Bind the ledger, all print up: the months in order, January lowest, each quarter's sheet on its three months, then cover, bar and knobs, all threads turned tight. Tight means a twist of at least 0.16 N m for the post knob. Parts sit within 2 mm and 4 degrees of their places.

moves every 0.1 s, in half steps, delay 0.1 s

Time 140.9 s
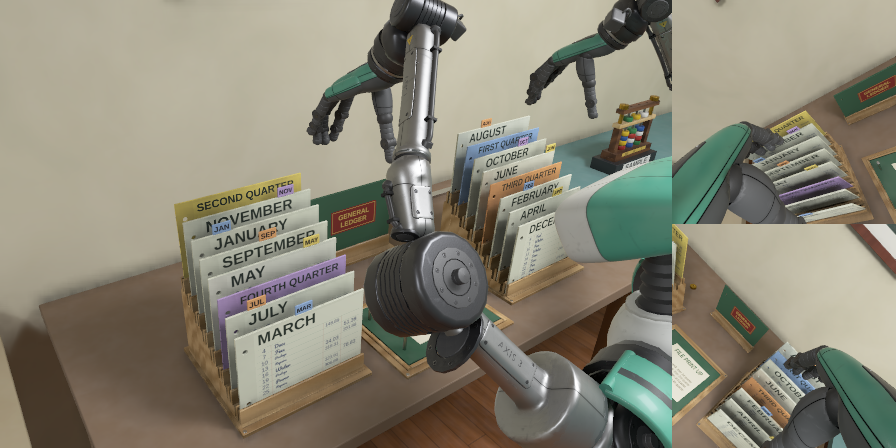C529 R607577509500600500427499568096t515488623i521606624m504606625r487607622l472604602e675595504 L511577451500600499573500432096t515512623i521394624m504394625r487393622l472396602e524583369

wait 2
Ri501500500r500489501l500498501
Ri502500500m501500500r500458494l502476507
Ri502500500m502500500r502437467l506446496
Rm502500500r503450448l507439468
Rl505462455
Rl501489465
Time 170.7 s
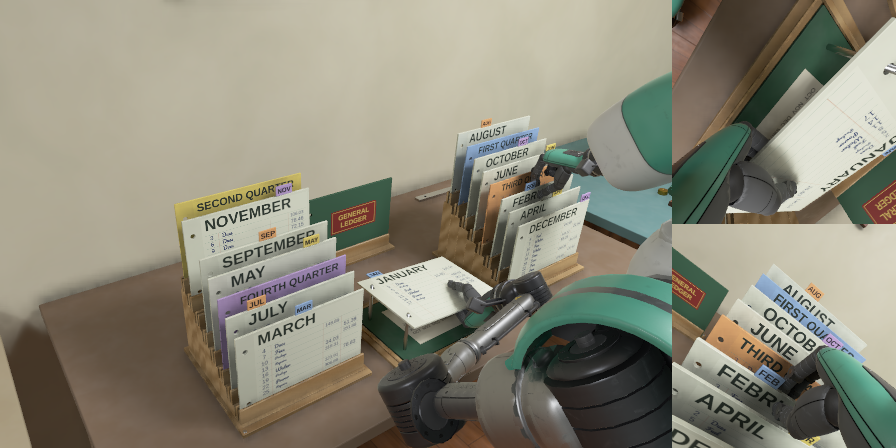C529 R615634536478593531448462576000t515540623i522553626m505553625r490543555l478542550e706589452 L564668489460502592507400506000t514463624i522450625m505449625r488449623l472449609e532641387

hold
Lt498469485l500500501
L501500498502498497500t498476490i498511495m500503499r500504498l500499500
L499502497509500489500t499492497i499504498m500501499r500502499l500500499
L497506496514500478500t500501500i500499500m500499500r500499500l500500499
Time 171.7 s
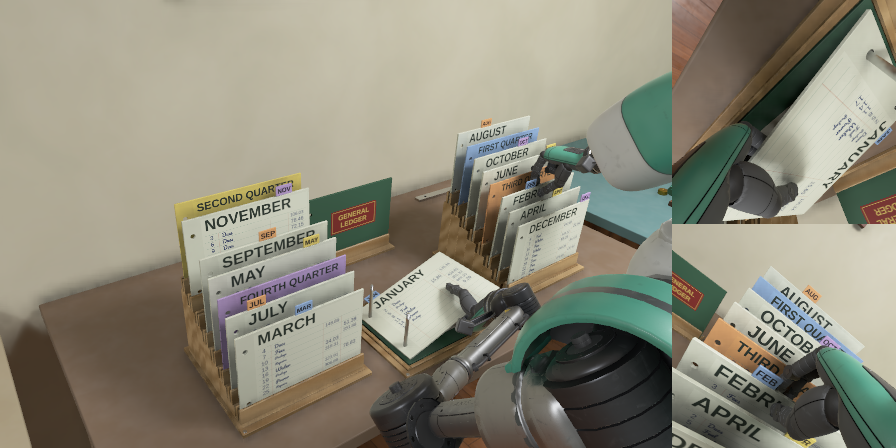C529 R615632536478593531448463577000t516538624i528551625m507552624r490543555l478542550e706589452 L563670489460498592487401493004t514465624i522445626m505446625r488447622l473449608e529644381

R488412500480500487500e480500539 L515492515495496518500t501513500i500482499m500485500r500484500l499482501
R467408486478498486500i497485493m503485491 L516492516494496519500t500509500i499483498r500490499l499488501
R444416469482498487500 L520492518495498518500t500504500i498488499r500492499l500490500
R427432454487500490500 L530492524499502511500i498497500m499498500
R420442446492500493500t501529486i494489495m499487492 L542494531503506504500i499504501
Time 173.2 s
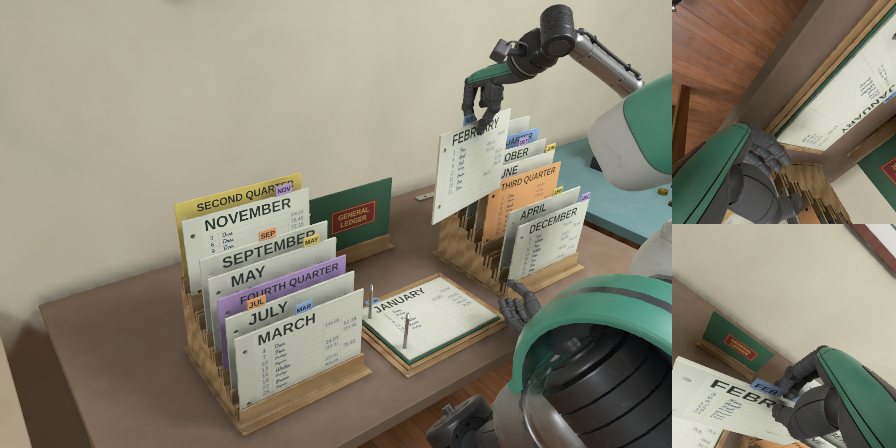C529 R565586503496600505444493582000t513538624i525550624m505553625r490543555l478542550e655585493 L589662480465485593508401487033t515478625i521430626m504428625r488428621l473427609e548653381

R440512471471498479500t506529486i495488494m500485491e414478502 L463452493529498521500e475504484
R454520479469498478500e436476496 L464458491531498522500e474504481
R463522484469500478500e447476493 L465464489530498524500e478506474
R463524484469500478500t505530486m497487493e448476491 L462468486531498522500e474504476
R461526483470500481500e445476488 L461472483529498521500
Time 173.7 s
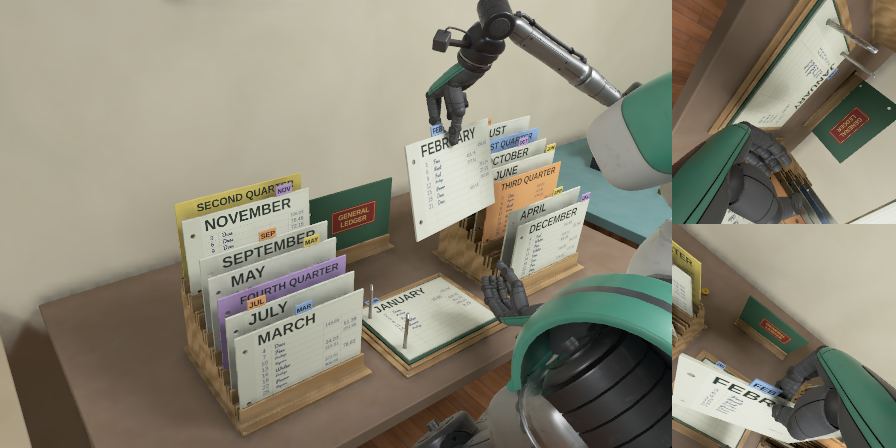C529 R552590495515596478445527579000t514538624i523550625m509552624r490543555l478542550e634578493 L579650477470455584527411463034t515478625i521429626m504428625r488428621l473427609e542654375

R460524485471500482500e448482487 L460474485529498521500
R468520487475500484500e455480486 L461472487531498522500
R478516490482500487500e463482488 L461472487531498522500
R489506496490500494500t506530486e483490493 L462472486529498521500
R497500498e495494497 L464472487528498520500
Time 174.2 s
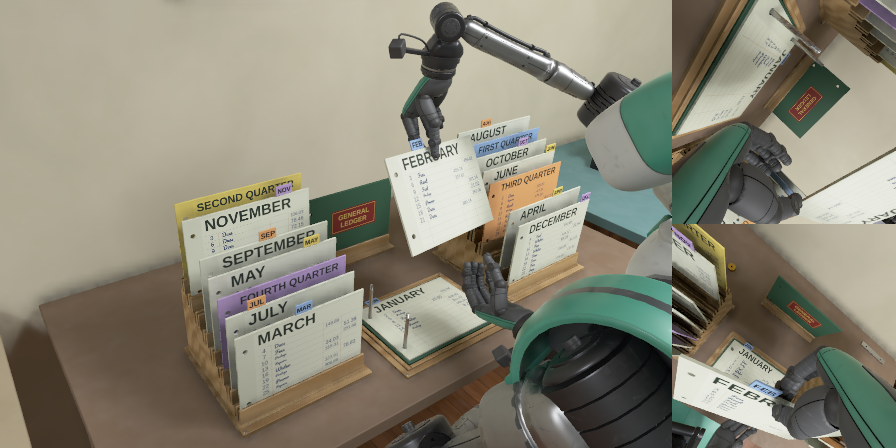C529 R545595491529586458451551571000t514539624i523550625m509552624r490543555l478542550e622573490 L569642473479430568543431442034t515478625i521429626m504428625r488428621l473427609e533652372

L470476488524498518500
L477484492517498514500
Rt507530485m496486492 L489492496509500508500
hold
hold
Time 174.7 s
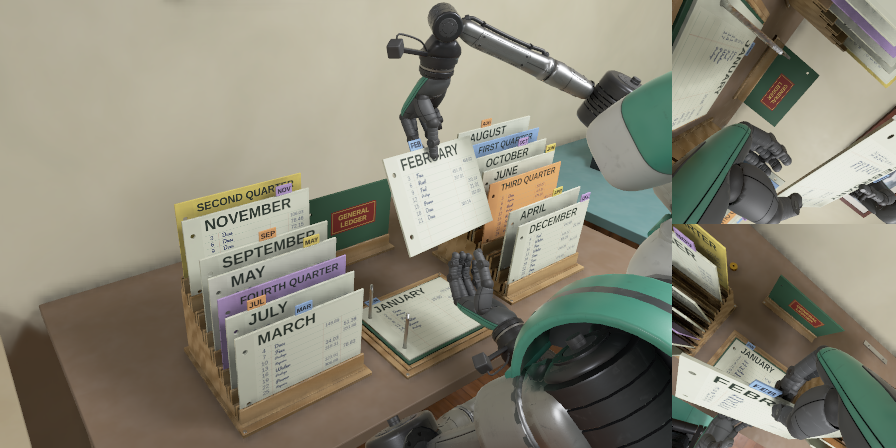C529 R544595491529586458451551570000t514539624i523551625m508552624r490543555l478542550e621572490 L564637471488418556550446432034t515478625i521429626m504428625r488428621l473427609e527650371

hold
L494472527502490505500t500495500i500506500m500505500r500504500l500505500
L489446553503480511500
L487424568503482511500t500495500i500507500m500505500r500504500l500505500
L487422564502488505500t500495500i500507500m500505500r500504500l500505500
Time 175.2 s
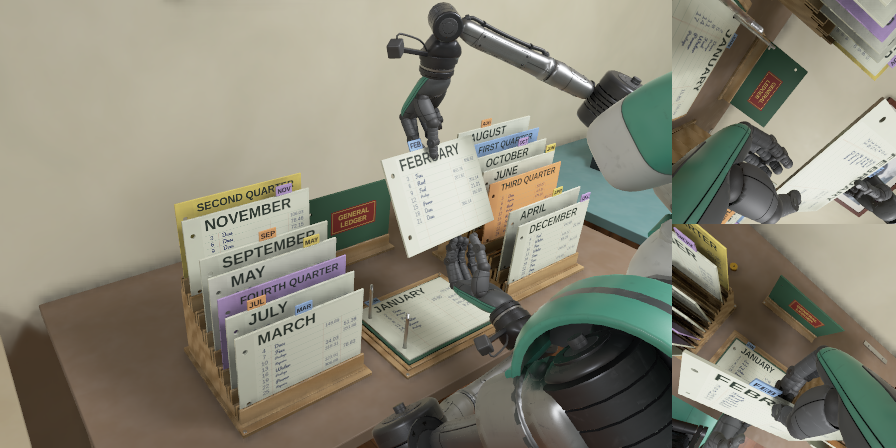C529 R544595491529586458451551570000t514539624i523551625m508552624r490543555l478542550e621572490 L562630477487416553559450436025t515473625i521434626m504433625r488432621l473431609e530648376

L487424552t500495500i500507500m500505500r500504500l500505500
L490438538t500495500i500507500m500505500r500504500l500505500e499474531
Rt508530485 L495464520t500495500i500507500m500505500r500504500l500505500
L499486506t500495500i500507500m500505500r500504500l500505500
Lt500495500i500506499m500505500r500504500l500505500
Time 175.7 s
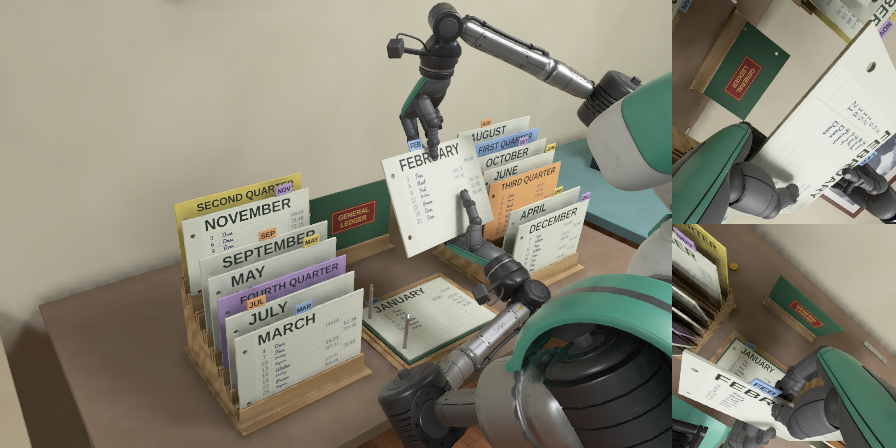C529 R544595491529586458451551570000t514539624i523551625m508552624r490543555l478542550e621572490 L560616488486416552561451438010t515467625i521443626m504440625r488437621l473438609e531642385

Lt500495500m500506500r500504500l500505500
Lt500500499m500506500r500504500l500505500
Lt500498499i500503499m500501499r500505500l500506500
Lt501486495i499509496m501501498r500510500l500506500
Lt503474490i499515494m501504497
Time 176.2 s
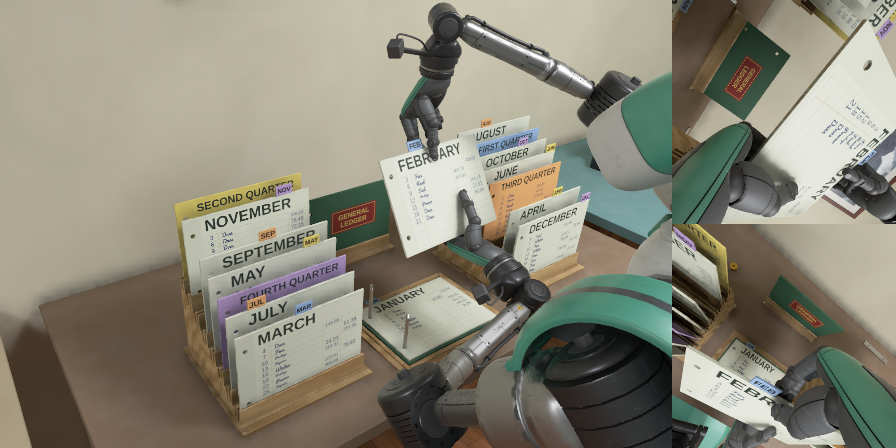C529 R545595491529586458451551570000t515539624i523551625m508552624r490543555l478542550e621572490 L560616488486416553561451438002t515464624i521447626m504447625r488445622l473447609e531642385

Lt504468485i498519491m501507497
Li498521491r501505498
Rt506524490i498490496m498490495 Li496521490m500506497r501506497
Rt502508497i499497498m499496498
Rt500499500i499500500m500501500 Lr500505498
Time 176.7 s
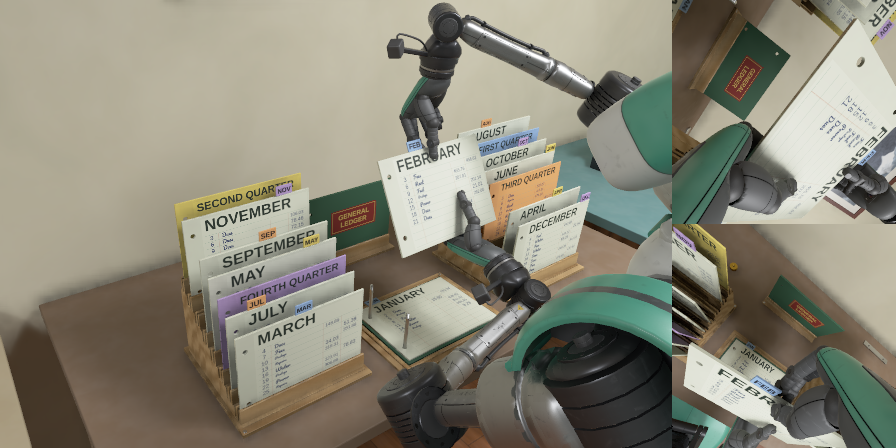C529 R545595491529586458451551570000t516538624i524551625m508552624r490543555l478542550e621572490 L560616488486416553561451438000t516461624i521447626m505448624r488450622l473450609e531643385

Ri499501500m500502500
R501500498t500499500i500502500m500502500
Rt500499500i500502500m500502500
Rt500496500i500506500m500505500r500499502l500499501
Ri500506500m500505501l501497503 L500498500t502470486r502506497
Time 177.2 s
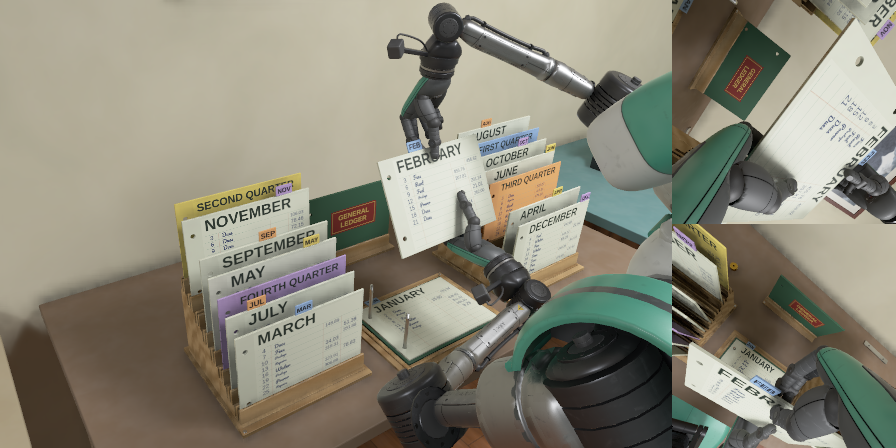C529 R545595491529586458451551570004t515535624i523554625m508555624r490543556l478542550e622572490 L560616488486416553561451438000t516461624i522447626m504448624r487451622l473450609e531643385

Rt500499500m499504501r500500505l500499504
Rr500499504l501498504 L500498500499500502500
Rm499501500r500499507l501499505
hold
R499496502r500499503l500500503
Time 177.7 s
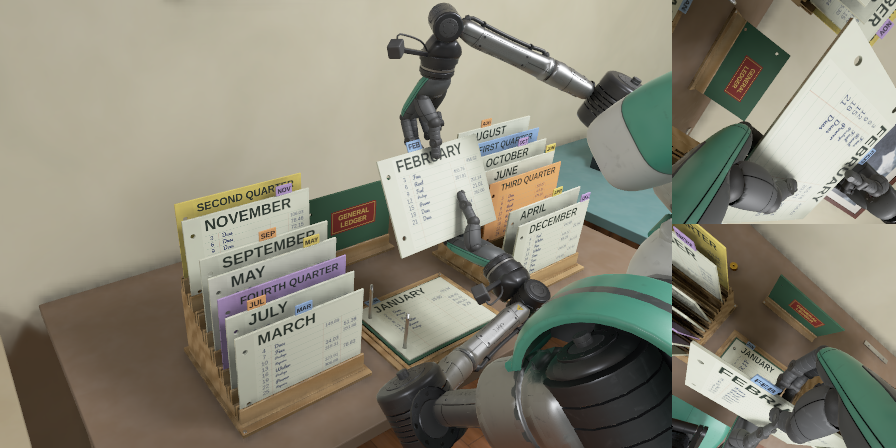C529 R545595491529586457451551570011t515533624i524560625m507560625r490541563l479539557e622572490 L560616488487416553561451438000t516461624i522447626m504448624r488451622l473450609e531642385

R496486507r500500502l500500502e494486494
R489470512e487468486 L501502498
R480448516503502502500r500500501e477450476 L505524487497500498500
R470438508506502506500e473450471 L510546478490498494500
R464468466514504517500e498472487 L512554484479498488500
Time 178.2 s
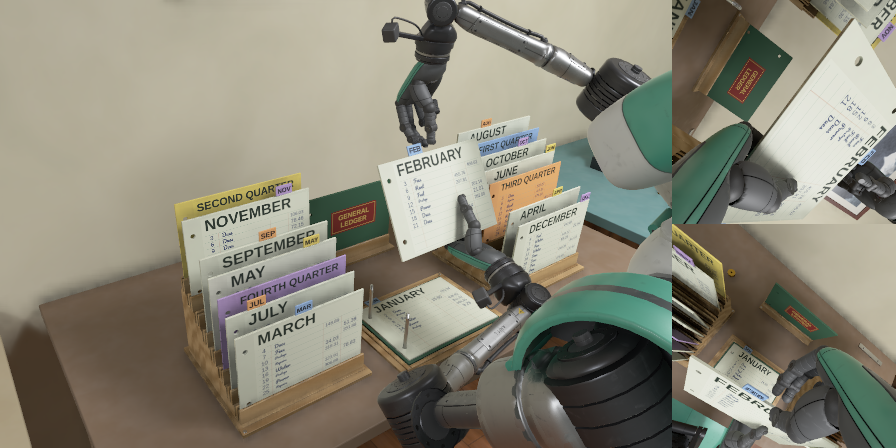C529 R542587494528586458451550571012t515533624i524560625m506560625r490540566l478539559e619567487 L561619486486417555561449439000t516461624i522447626m504448624r488451622l473450609e531643384

R464510418520506525500 L512542495472498484500
R468536393524506532500 L511538504466498483500
R469542388525506533500 L512536507466496483500
R467544387525506533500 L509536508467496481500
R462548387524506532500 L510536506467496481500t501471486i497522489e517500510
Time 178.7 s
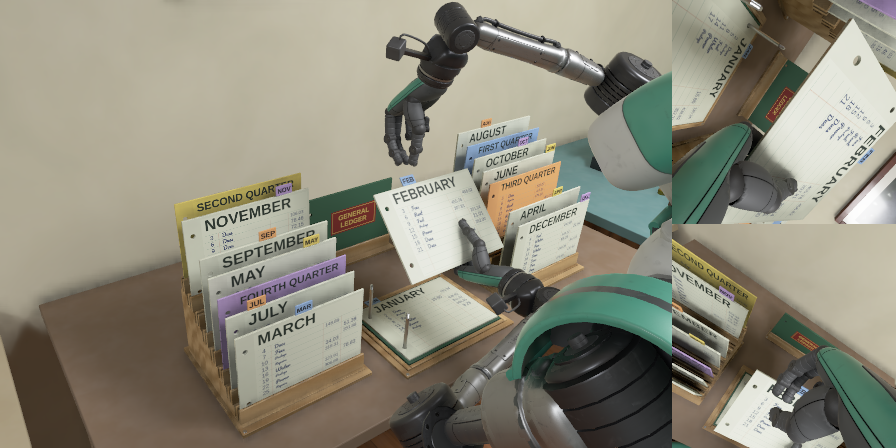C529 R531592473505597475446523581012t515534624i524560625m506560625r490540566l478539560e621564487 L563631487474437573554427457000t516461624i522447626m504448624r488451622l473450609e535648381

R456552395522506531500 L509536508465496480500e507490520
R446556403522506531500 L511534509465498480500e502482524
R439562413520506530500 L511536509465498480500e504482525
R432564421519504527500 L509534509466496483500e505478528
R427570429518504526500 L509536509466496483500e507478529
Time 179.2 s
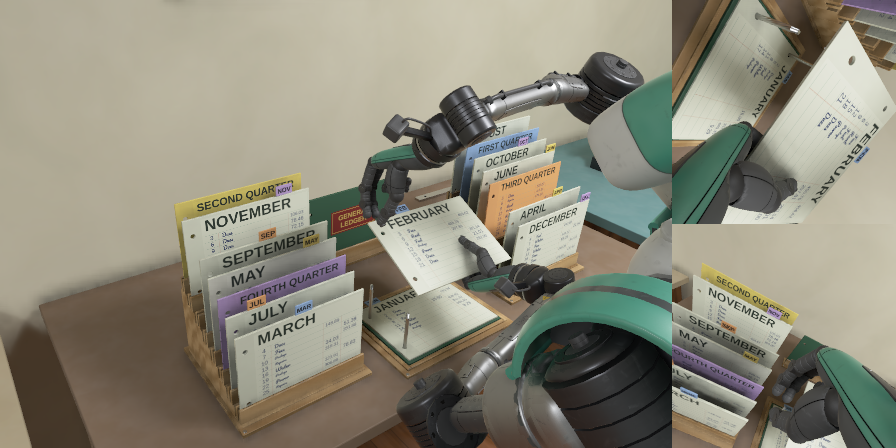C529 R517606449478597495448492585012t515534624i524560625m506560625r490540566l478539560e611564483 L566642489464468587541410483000t516460624i521446626m504449624r488452621l473450609e538646385

R422572438518504526500 L509534509465498480500e507478529
R424570444519504524500 L509534509465498480500e507476529
R428566448518504521500 L509532509467496481500e507474529
R441552458513504519500e434540447 L507526508474498485500e505472528
R457540471510504515500e453546465 L506520506479498488500e502476522
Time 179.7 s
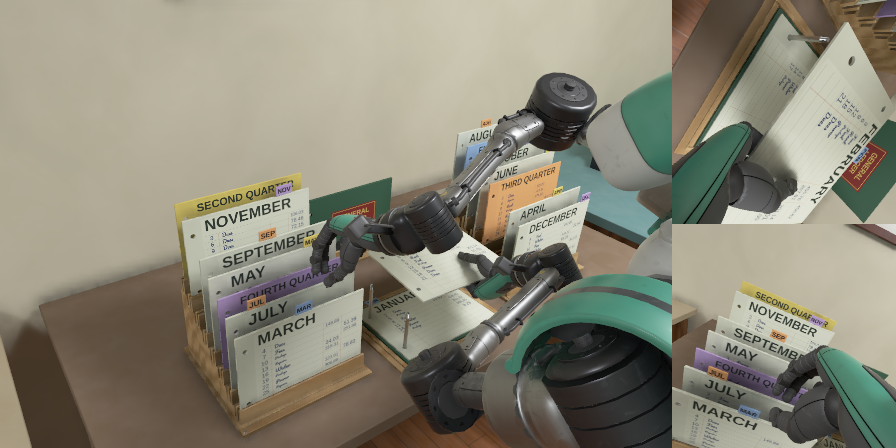C529 R497624434459591511454469583012t515534624i524560625m506560625r490540566l478539560e588569468 L567653492459501591526404512000t516460624i521446626m504449624r488453621l473450609e540640393

R476520486 Lt501472486i498524488r500503498e499484513
R491508495 L502502501
hold
hold
R497516505e498524508 L489508491502500497500e479496493
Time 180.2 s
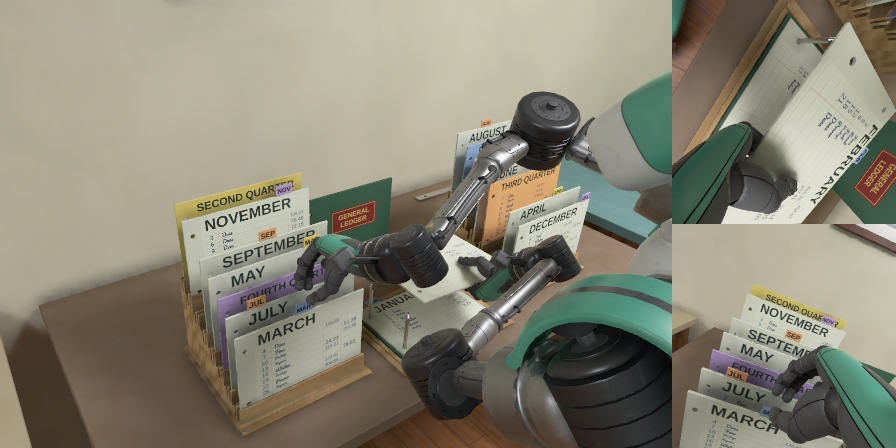C529 R493628431455588515457464583012t515534624i524560625m506560625r490540566l478539560e582575463 L568655492458508590522404519000t516460624i521446626m504449624r487453621l473450609e540637395

R492534509e496544511 L475518484506500494500e460494485
R491544511 L470524483507498495500e461500480
R492542509 L480522487505498496500
R497538505e499538506 L491512492
R498534503e499544506 Lt500472486
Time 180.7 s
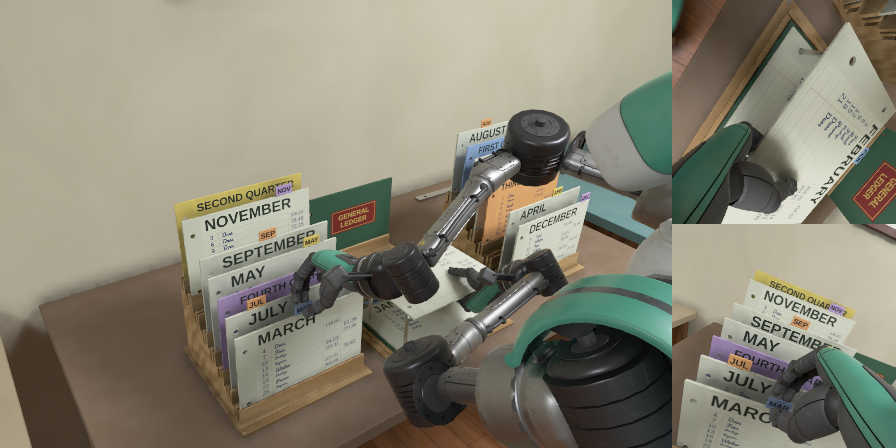C529 R491637434455588515457464583012t515534624i524560625m506560625r490540566l478539560e581582465 L563660489458507590518403516000t516460624i521446626m504449624r487453621l473450609e533637392

R501532503e500536504 L500500500
R500528500e498522499
R501518498e500510500
hold
hold
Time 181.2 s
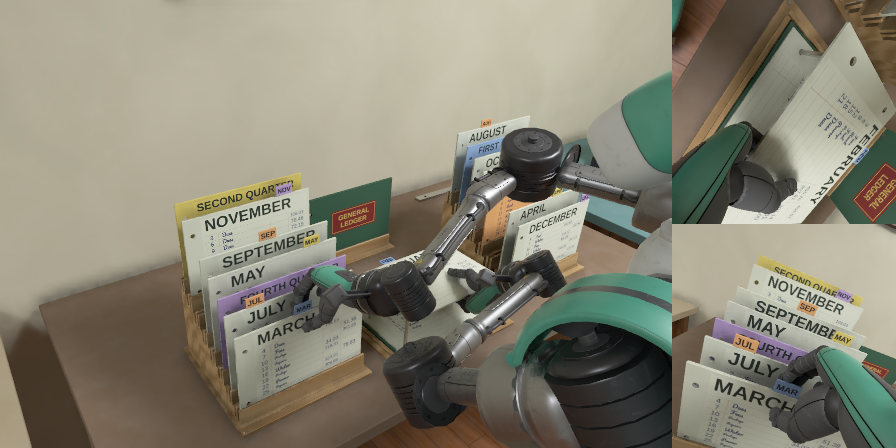C529 R491643434455588515457464583012t515534624i524560625m506560625r490540566l478539560e580590465 L563660489458507590518403516000t516460624i521446626m504449624r487453621l473450609e533637392

hold
Rt500503500i500498500m500498500 L501504498503502499500t499472487
Rt500505500i500496500m500495500 L499512497
Rt500505500i500496500 L499518497
Rt500505500i500496500m500495500 L500518500
Rt500503500i500496500m500498500 L502520501
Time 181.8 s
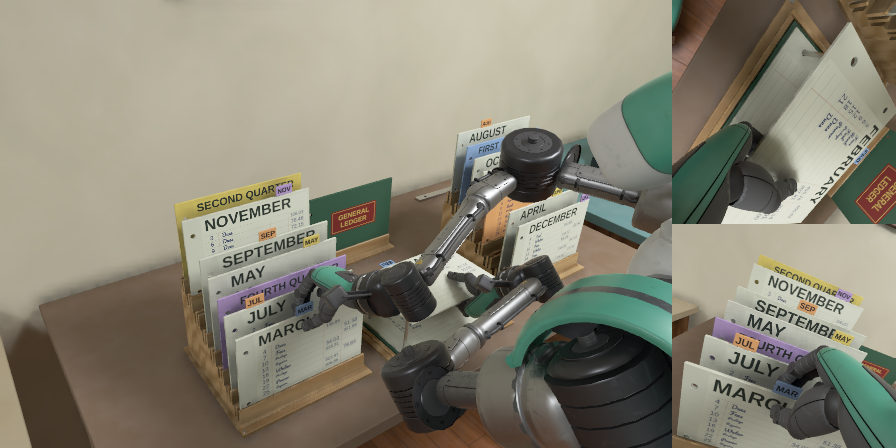C529 R491643434455588515457464583004t515537624i524557625m506556625r490540566l478539560e580590465 L563662489458506591518403514000t515461624i521447626m504449624r487452621l473450609e533638391

Rt500499500i500495500m499500500 L500520500
R500500500t501508497i499497499m499496498 L500522500
Rt502520492i498493496m499491495r500500497l501501498 L498520499
Rt504531485i497488493m499486492 L501512498
Rt504531484i497486493m499485492r500500497l501500497
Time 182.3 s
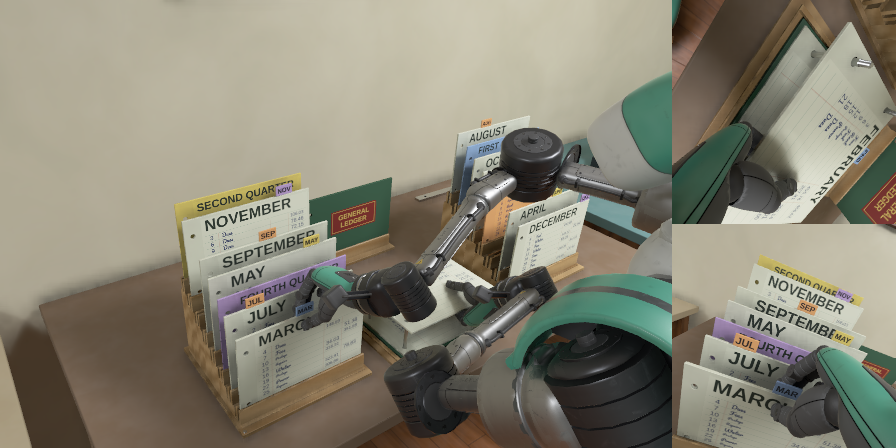C529 R491643434455588515457464583000t515539624i524554625m506555625r490540565l479539559e580590465 L563668489458506591518403514000t515461624i521447626m504449624r487452621l473450609e534639390

Rt504530485r500500497l500500498
Rm502485492l500500498
Rt505529486r500500497l500500498
Rm504485491r500500497l501501498
L500500500506500494500t499485495i499513495m500502499r501502499
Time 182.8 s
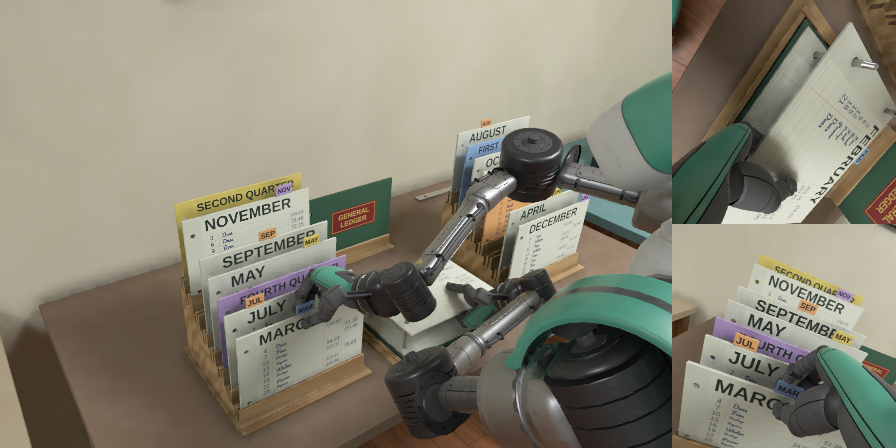C529 R491643434455588515457465583000t514541624i524554625m501554625r490540561l479540555e580590465 L563668489458506591518403514000t515461624i521447626m504449624r487452621l473450609e534639390

Ri496485493r500501497l500501498 L498502499513500485500t500499500i500501500m500501500r500501500
R500486500 L498504499518500476500t500501500i500499500m500499500r500499500l500499500
R500466500 L498502499517500473500t500501500i500499500m500498500r500498500l500498500
R501438503495498497500t503528486r500501499l500501498 L505498503515500481500t499502499i500499499m500497500r500496500l500497500
R501414507483494490500e525460525 L514492512511498497500t499502500i500498500m500497500r500496500l500496500
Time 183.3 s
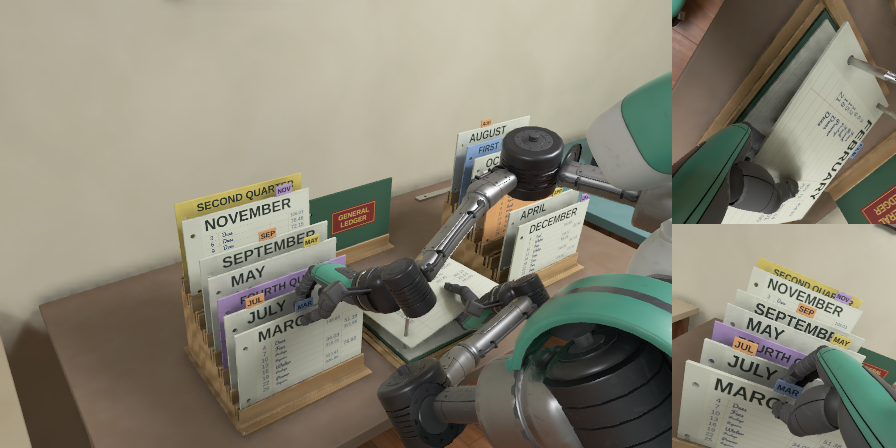C529 R491641434455588514457465583000t515541624i521555625m506555625r490541557l479541552e581589466 L562669489459503591503400504002t516463625i521444627m504447624r487452621l473449609e531642385

R513404521478492486500e537458537 L527490525508498507500t499508500i500489500m500491501r499487501l500490500
R536406538482492487500m499486492r499501499e551458547 L535490531506500510500t499513500i500485499m500488501r500482501l498484500
R557418550487494490500e568468559 L540492534506504506500t500512500i499483498m500487501r501486500l499485500
R569428557491496495500m498488493e577472559 L545494534506506501500i499488496m500490500r501491500l500491500
R574436560494498494500e583476556 L549496523504508497500i500499499m500493500r500494500l501493500
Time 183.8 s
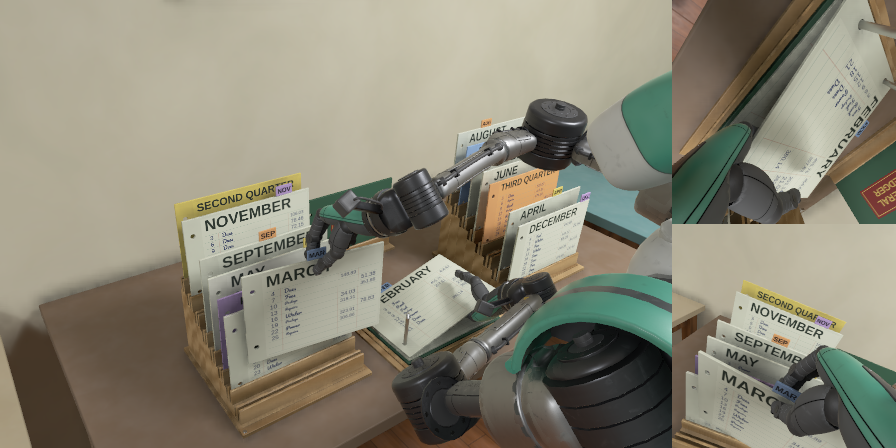C529 R497619440463593499450481584000t517541624i521555625m508553624r490542556l478542551e592579476 L569667495459495591504400496028t515475624i521428626m504434625r487434622l472433609e537641390

R575438563496500495500e584482550 L554498503499510497500i500504501m500497500
R575436563496500495500e587480544 L558498475497508496500r500498500
R578440562496498495500t501529486m504488494e592484536 L558504445497506498500i500504501m500501500
R576436561 L558502429497504498500i500504500m500501500e523538463
R576436561497498498500 L556502421e538556445
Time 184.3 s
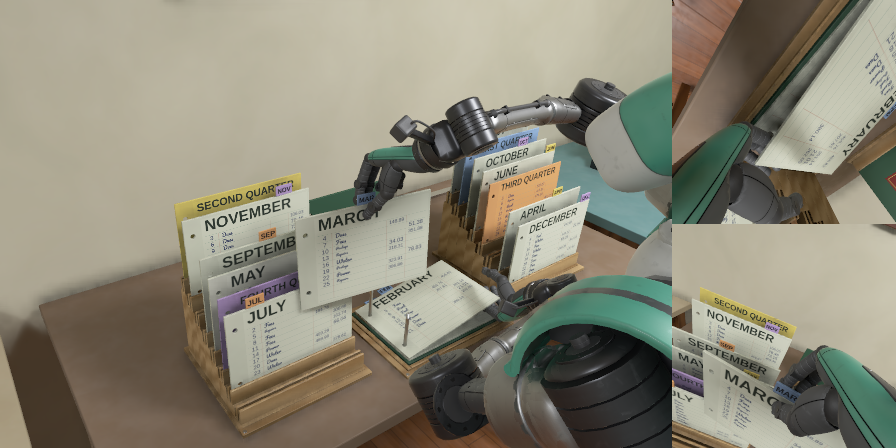C529 R517603456466594494448486584000t515541624i521555625m504553624r490542556l478542551e614574488 L583667493465496593502400496035t515478624i521427626m504428625r488428622l473426609e543643391

R576440561494498494500t500529485m496489494 L538496432504498505500i500503499e532554451
R577436564494498494500 L504472463516498512500e511530465
R568450566489500491500 L477458487524498518500i500499500e492514477
R556468568480500487500m499487493 L465450497529498521500e488512477
R538490563472498480500 L464452494531498522500e484510475
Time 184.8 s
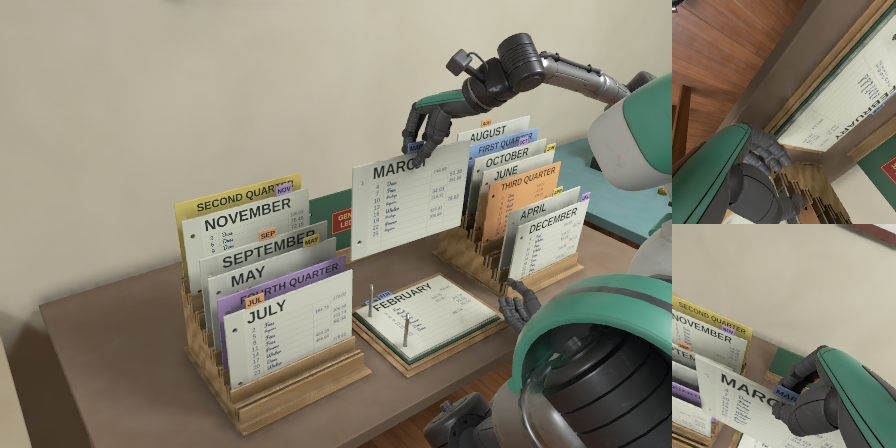C529 R535589470469594490446491584000t514541624i521554624m505553624r490542556l478542551e636573492 L589663480465489593506401490033t515478624i521431625m504428625r488428622l473426609e547652381

R522510551469498478500 L463456493531496522500e480508475
R509522542467498477500 L462464490531498522500e479508472
R505528540467498477500 L462470486531498522500e476508473
R505526540467500477500 L460472485531498522500
R505526540469500478500 L460472485529498521500
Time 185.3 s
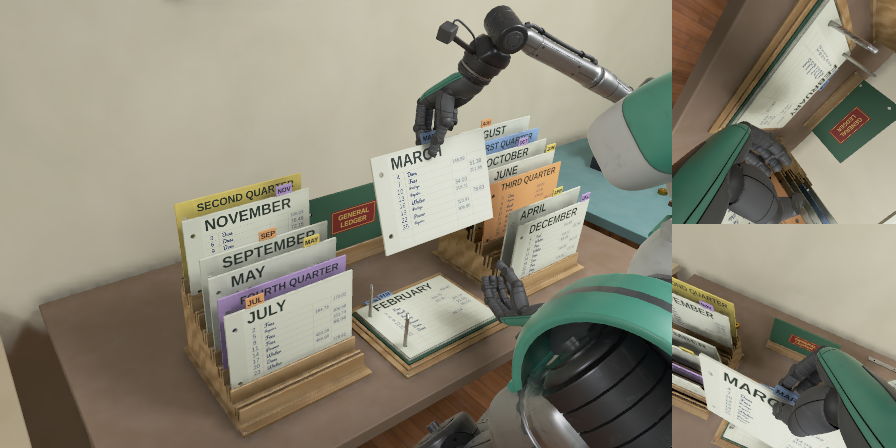C529 R543590484487592462446525580000t514541624i521554624m501552624r490542556l478542551e639576493 L579650477469455584526411462034t515478624i521429626m504428625r488428622l473426609e542655374

R505524535472500480500 L462472486529498521500
R503520527478498483500t501529485 L462472486530498524500
R504514518485500489500 L461474487530498524500
R501504507494500494500 L461472487529498521500
L466474488527498517500
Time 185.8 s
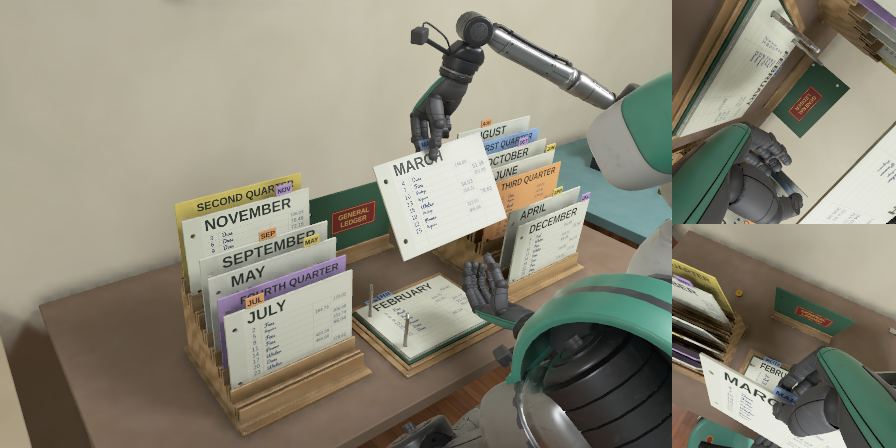C529 R545595491501582443452551571000t514540624i521554624m501552624r490542556l478542551e633579493 L570642473480430568543431442034t515478624i521429626m504428625r488428622l473426609e532652371

L474480490522498514500
Rt500529485 L483488493513498510500
L493494496506500506500
hold
hold
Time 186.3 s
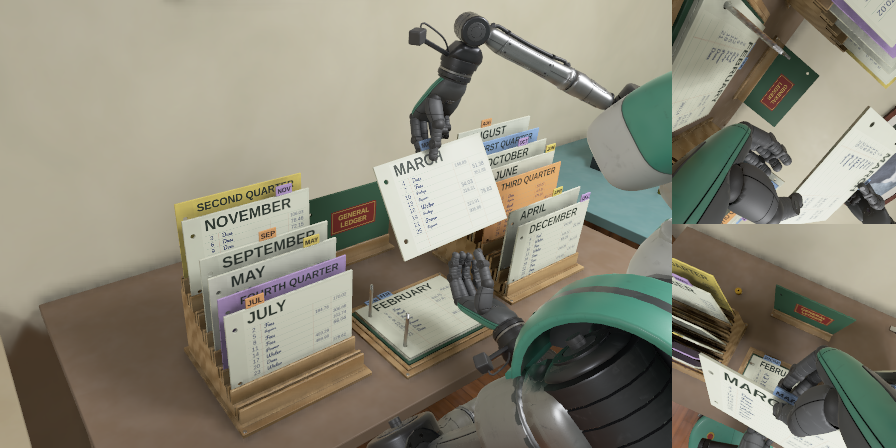C529 R545595491502582442452552571000t513540624i521554624m501552624r490542556l478542551e633579493 L564637471487418556550446433034t515478624i521429626m504428625r488428622l473426609e528650371

L502470524506504494500t500497500i500504500m500503500r500503500l500502500
L503442548511508488500t500495500i500506500m500505500r500505500l500504500
Rt499529485m504487493 L498420561510510490500t500495500i500506500m500505500r500505500l500504500
R502500501 L495418559506506494500t500495500i500506500m500505500r500505500l500505500e496470544
L491422548502504497500t500496500i500506500m500505500r500505500l500505500
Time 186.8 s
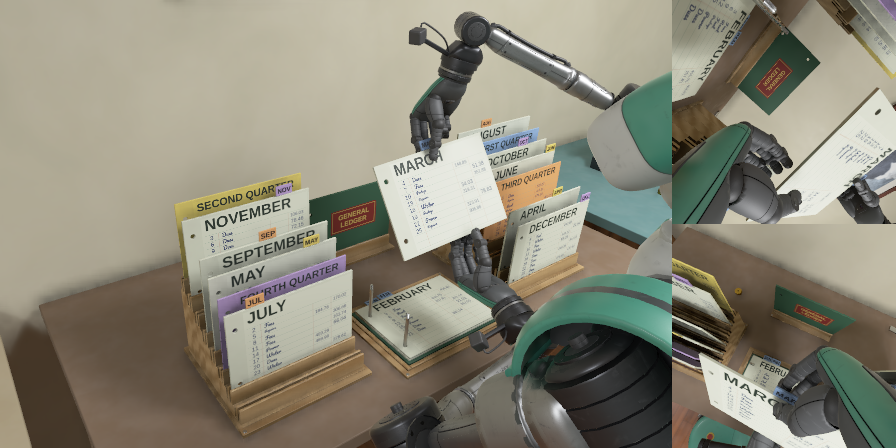C529 R545595491502582442452551571000t513540624i521554624m501552624r490542556l478542551e633579493 L564628478485416552544448427025t515473624i521434626m504433625r488432622l473429609e529647376

L491438536t500496500i500506500m500505500r500505500l500505500
L494466519t500496500i500506500m500505500r500505500l500505500
L499486506t500495500i500506500m500505500r500505500l500505500
L500498500t500495500i500506500m500505500r500505500l500505500
Lt499495500i500507500m500505500r500505500l500505500
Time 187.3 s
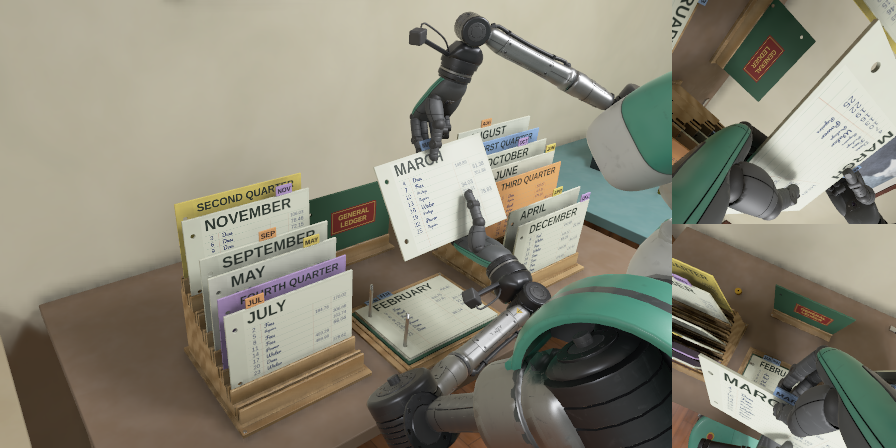C529 R545595491502582442452551571000t513540624i521554624m501552624r490542556l478542551e633579493 L562615486485415551542448426012t515468625i521442626m504440625r488439622l473436609e528643382

Lt499495500m500505500r500505500l500505500
Lt500495500i500503499m500505500r500505500l500505500
Rt498529485 Lt501494498i500506498m500501499r500507500l500507500
Lt502482493i499512495m500503498r500506500l500507500
Lt503472486i498518492m500506496r501504498
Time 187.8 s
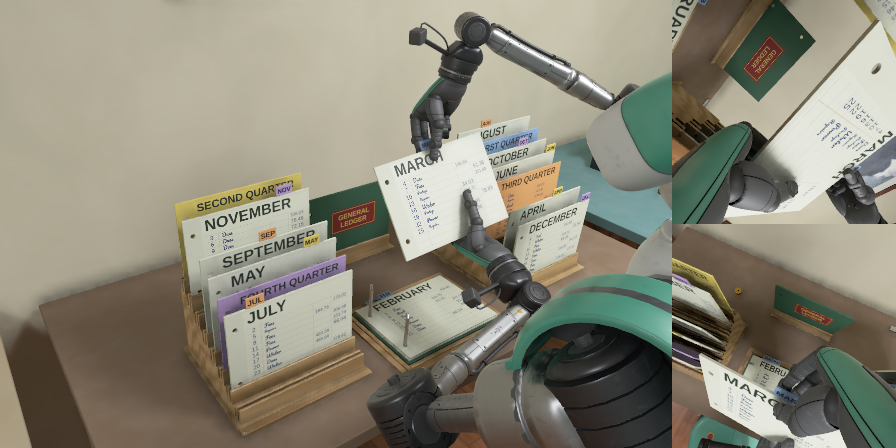C529 R545595491502582442452552571000t513540624i521554624m501552624r490542556l478542551e633579493 L562615486485416551542448426001t515463625i521447626m504447626r487448622l473445610e528643382

Lt504468484i498520491r501506497
Rt498523490i500488495m504488494 Li497520491m501506497l500502500
Rt499508497i500496498m501497498 Li497521491m501506497r501504498l500502499
Rt499500500i500501500m499500500 Li498521490r501505498l501502499
Rt499499500m496501500
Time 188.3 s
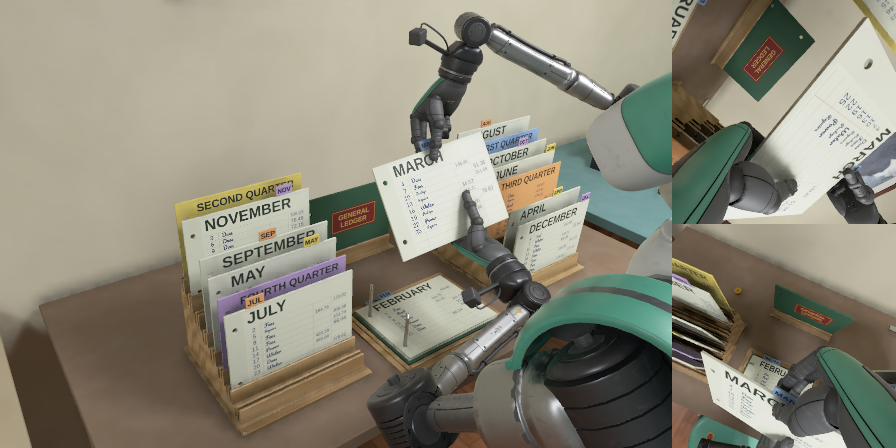C529 R545596491502582442453552571000t514539624i521554624m505552624r490542556l478542551e633579493 L562615486485416551543448426000t516461624i522448626m505448624r487450622l472451610e528643382

Rt499499499i499502500m498502500
Rt499499499i499502500m499503500
Rt500496499i500504500m500504500r500499502l500499501
Rt500496500i501503500
Rt501497500m501502500r500499502l500499503
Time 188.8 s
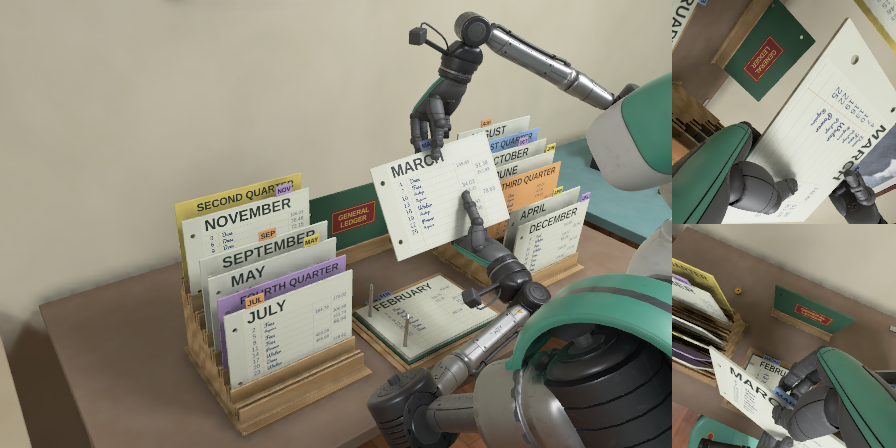C529 R545595491502582442452552571004t513537624i520558625m501555624r490542556l478542551e633579493 L562615486485416551542448426000t516461624i521447626m505448624r488451622l473452609e528643382

Rt501499501i502500501m502502501r500498503l500499503 Lt502470485i497523489
R500498500t502500501m503502501r500499506
R500486509i502500500m503502501l501498503
R500470521t501500500r500500504l502498503 L501502498
R503448540502500501500m502501500l501499503 L504524489496498500500
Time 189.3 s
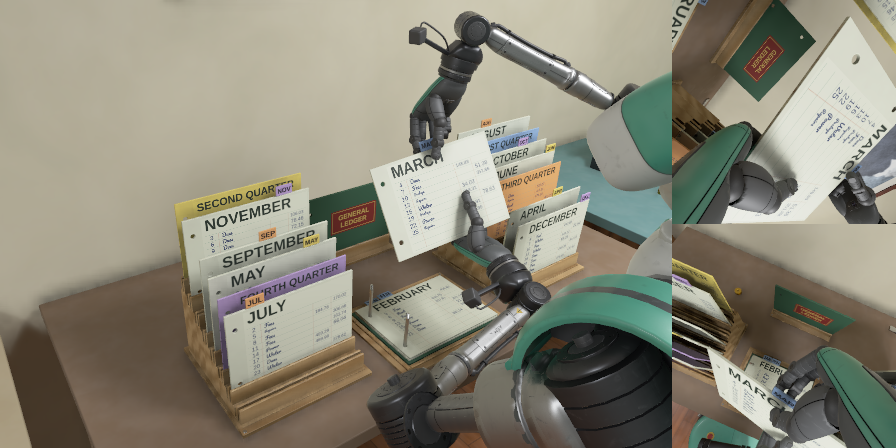C529 R545595492502582442453552571011t515534625i523560625m504559625r490540563l478539555e632578493 L562615486485416551542447426000t516461624i522447626m505448624r488451622l473452609e528643382

R511438559508500502500r500500502 L509548480489498496500
R531458575521498507500 L511552485479496493500
R555486581534498510500l500500501e560496504 L509544496469494490500
R570506588540498511500l500500501e584510506 L509538508465494489500
R573512587542498512500e588518503 L511538509463496488500
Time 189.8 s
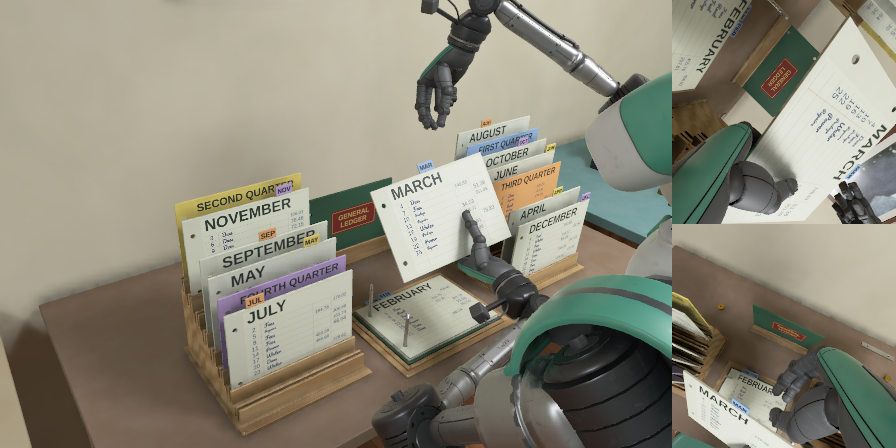C529 R550585508499589453450540577012t515533624i523560625m506560625r490540566l479538558e635574493 L563625484479424562542436436000t516461624i522447626m505448624r488451622l473452609e530647379

R572516584543498513500l500501501e590528500 L509538509463494488500
R573516582544500511500e591532494 L507538508463494488500t501470486m500505498r501504498l501501500
R580518582543500510500e596532485 L507536508463494488500
R587520581540498511500e601534476 L507536508464494487500e513494521
R594524578540498511500e604536466 L508536511464494487500e507480529
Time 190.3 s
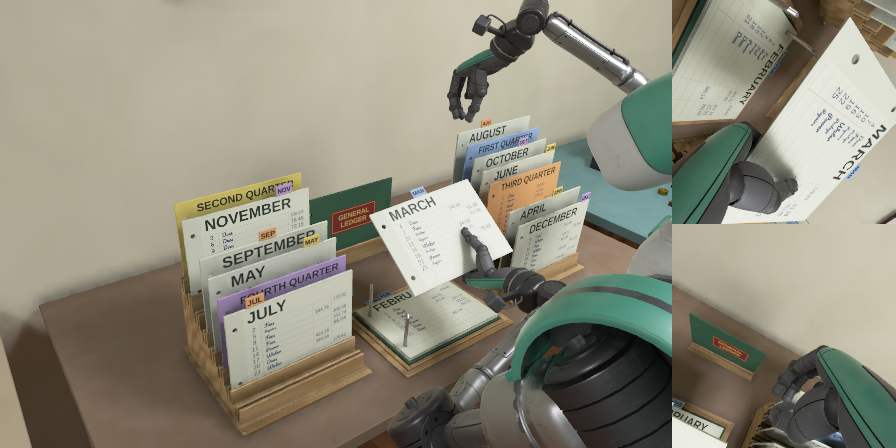C529 R569589531490599490447504585012t515533624i523560625m506560625r490540566l478539559e658581492 L565636487470451582536415462000t516461624i522447626m504449624r488451622l474452609e536649380

R597528573538498510500 L508534511463494488500e505474535
R597528568535498511500 L506534510463494488500e507474536
R592528561534500510500 L506534510463494488500e507474536
R576522549527500508500 L507536513463494488500e510472535
R556516536519500506500 L505534512466494488500e511470534
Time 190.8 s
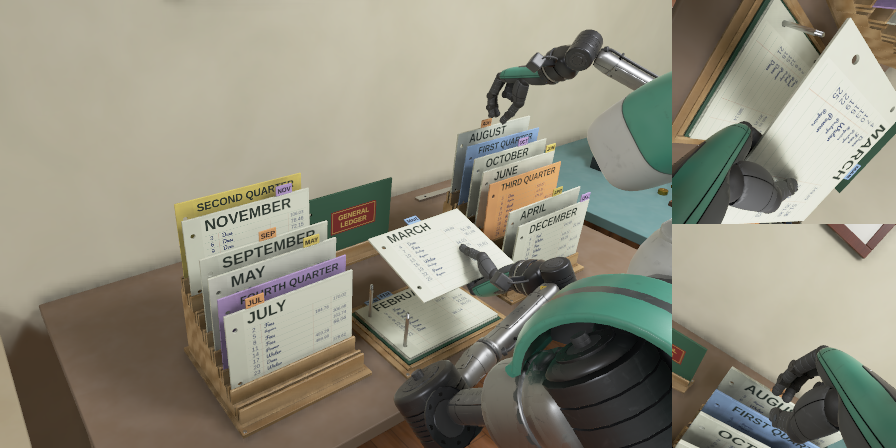C529 R593596551481596522447471580012t515533624i523560625m506560625r490540566l478539559e683589481 L567647490462483591528404494000t516461624i522447626m504449624r488451621l474452609e538643388

R530508519510500503500 L504528509471496491500e506470531
R510502506504500500500 L503520506477498492500e501472526
L503510504487498495500e500482516
hold
hold
